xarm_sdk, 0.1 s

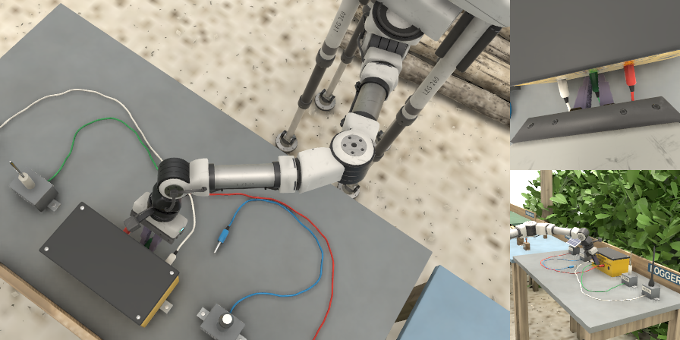R 953 -133 58, 47 4 -88, 7 -100 0, 14. Base. Camera 1099 118 1236, -35 -14 -93, -61 78 11
arm.set_servo_cartesian([952.7, -132.8, 57.7, -179.8, -28.2, 4.0])
arm.set_gripper_position(105)
base.move(0.0, 0.0, 0.0)

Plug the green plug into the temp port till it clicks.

arm.set_servo_cartesian([951.9, -133.2, 57.7, -179.8, -28.2, 4.0])
arm.set_gripper_position(244)
